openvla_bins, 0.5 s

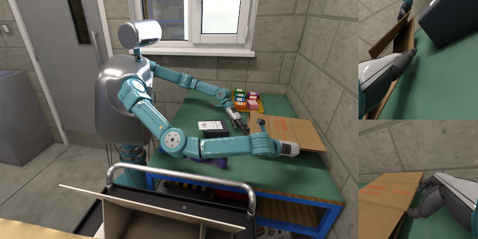R 412 114 782, 28 17 95, 94 14 -30, 35, tips 14 13 124, 15 82 125, 6 44 74. L 317 64 1122, 12 93 33, -45 -25 86, 29, tips 56 -104 75, 27 -143 97, 3 -153 102. Base. Camera 1409, -3 -87 -49

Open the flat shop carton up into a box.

134 103 133 140 130 124 99 128 128 129 128 129 128 128 128 128 128 128 128 128 128 128 74 128 128 128 128 128 128 129 128 127 128 128 128
